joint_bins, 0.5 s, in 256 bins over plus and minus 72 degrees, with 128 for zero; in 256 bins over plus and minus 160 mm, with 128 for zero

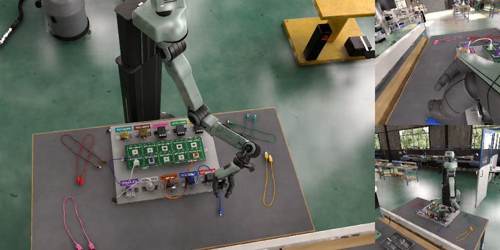R joints 2 29 82 -57 -105 134, 664 -227 949, 46 -52 -72, -75 -66 0, 12, tips 19 34 149, 21 78 150, 8 53 89, -14 49 80. Torso joints 644. Base. Camera 848 -895 2754, -27 40 -87, 74 67 8

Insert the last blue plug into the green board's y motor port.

125 121 111 131 144 147 27 128 128 128 128 128 128 128 128 128 128 128 128 128 128 128 128
